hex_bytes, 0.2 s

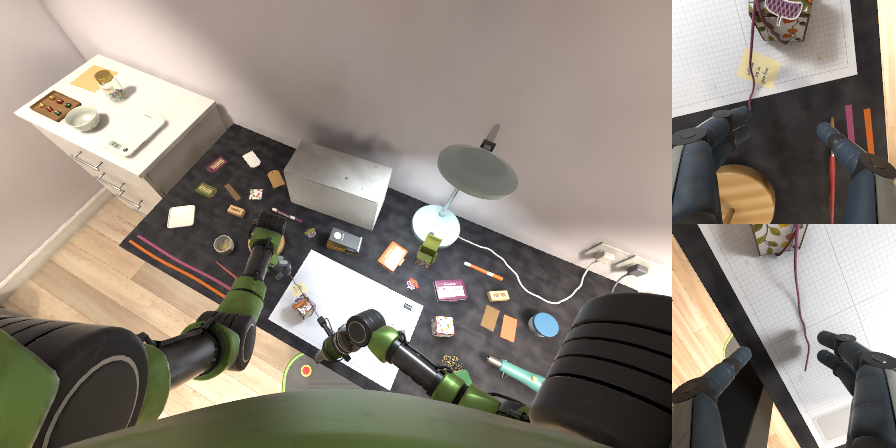R -12 966 109, -13 98 16, 76 0 65, 73, tips 0 -46 146, 12 44 147, -12 44 146. L -201 965 307, 14 98 -15, -72 0 -69, 73, tips 0 46 146, 12 -44 147, -12 -44 147. Base. Head 0 62. Camera 1015, 0 88 47, 100 0 0

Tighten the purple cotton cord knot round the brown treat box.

80481573F8008008006BA8008008008008008008008008007FE80475388579B81C6C1800800800800800800800800800800800800800800
